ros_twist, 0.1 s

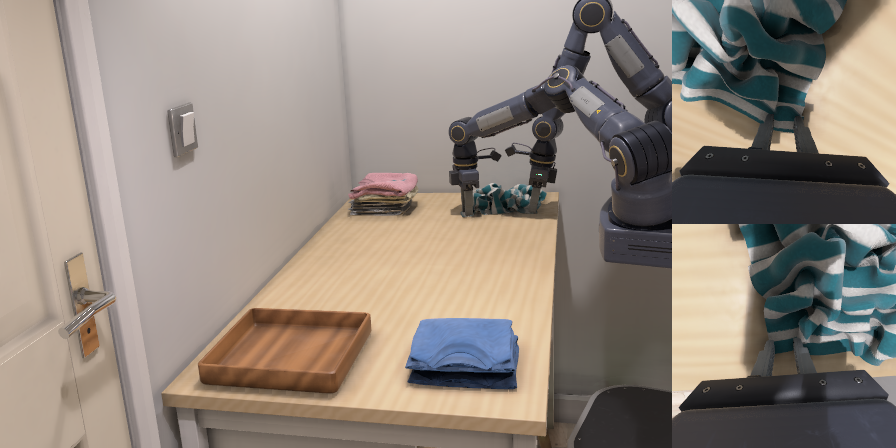R 403 -135 16, 17 4 -98, 25 -97 0, 27. L 570 -66 14, 0 0 -100, -57 82 0, 28. Base. Camera -239 1929 634, 51 -81 -28, -86 -51 -8

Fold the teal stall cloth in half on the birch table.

right_twist: {linear: {x: -0.007, y: -0.005, z: 0.000}, angular: {x: -0.01, y: 0.09, z: 0.00}}
right_gripper: {position: 0.022}
left_twist: {linear: {x: 0.009, y: 0.005, z: 0.008}, angular: {x: 0.01, y: -0.02, z: 0.00}}
left_gripper: {position: 0.024}
cmd_vel: {linear: {x: 0.000, y: 0.000}, angular: {z: 0.00}}
